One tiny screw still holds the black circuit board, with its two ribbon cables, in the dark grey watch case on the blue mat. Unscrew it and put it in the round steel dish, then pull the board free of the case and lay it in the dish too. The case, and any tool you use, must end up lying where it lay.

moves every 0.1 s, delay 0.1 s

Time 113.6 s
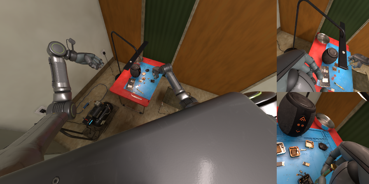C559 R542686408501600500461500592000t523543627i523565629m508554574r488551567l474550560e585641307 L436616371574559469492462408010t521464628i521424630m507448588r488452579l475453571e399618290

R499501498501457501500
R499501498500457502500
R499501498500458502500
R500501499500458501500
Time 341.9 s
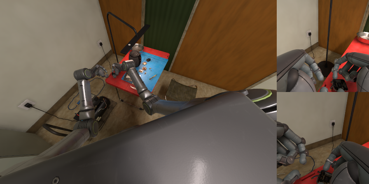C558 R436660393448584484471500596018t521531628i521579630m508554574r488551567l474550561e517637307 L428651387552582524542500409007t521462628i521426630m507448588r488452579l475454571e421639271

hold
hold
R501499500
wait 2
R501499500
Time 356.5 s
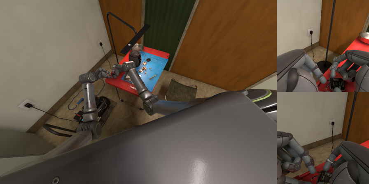C558 R437663394448584485471499596018t521531629i520579630m508554574r488551567l474550561e518637307 L431658389555578528546499411009t517464648i518426649m507448589r488453579l474454571e426641269

L501502500
hold
hold
hold
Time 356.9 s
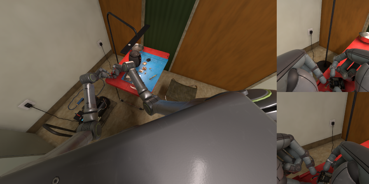C558 R437663394448584485471499596018t521531629i520579630m508554574r488551567l474550561e518637307 L431659389555578528546500411009t518464648i518426649m507448589r488453579l474454571e426641269

Lt500496499i500501500
Lt500493499i500504500
Lt500494500
Lt500496500i500504500
Lt500497500i500505500
Lt500496500i501505500
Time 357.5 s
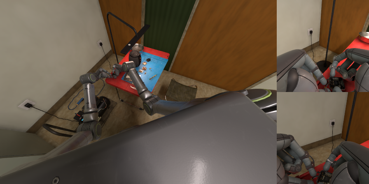C558 R437663394448584485471499596018t521531629i520579630m508554574r488551567l474550561e518637307 L431659389555578528546500411001t518458648i519431649m507448589r488453579l474454571e426641269

Lt500496500i501505500
Lt500501500
Lt500491497i501509497m500500498r500499498l501500499
Lt502481493i503518493m500500496r500500496l501500497
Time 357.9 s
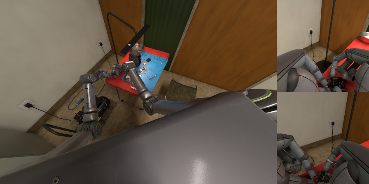C558 R437663394448584485471499596018t521531629i520579630m508554574r488551567l474550561e518637307 L431659389555578528546500411000t518456648i520436649m507448589r488453579l474454571e426641269

Lt502475491i504522490
Lm500500496r500500496l501500497
Lm500500496r500500496l501499497
Lm500500496l501499497
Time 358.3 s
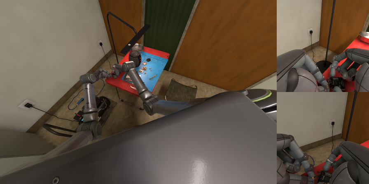C558 R437663394448584485471499596018t521531629i520579630m508554574r488551567l474550561e518637307 L431659389555578528546500411000t517451647i520439648m507448584r488452574l475453567e426641268

Lm500500496r500500497l500499497
Lt502487495i502512495m500500496r500499497l500500497
Lt501496498i501504499r500499497l500500497
Lt501501499i501499500m500500497r500499497l500499497
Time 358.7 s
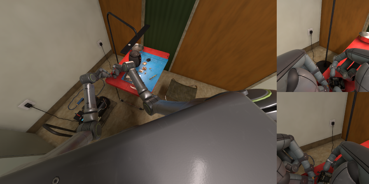C558 R437663394448584484471499596018t521531629i520579630m508554574r488551567l474550561e518637307 L431659389555578528546500411000t517451647i520439648m507448579r489452570l475452564e426641268

Lm500499498r499498498l500499499
Lm500500501r499498500l500499501
Lr499499502l500500502
Lt501490497i501510497m500501503r500500503l500500503
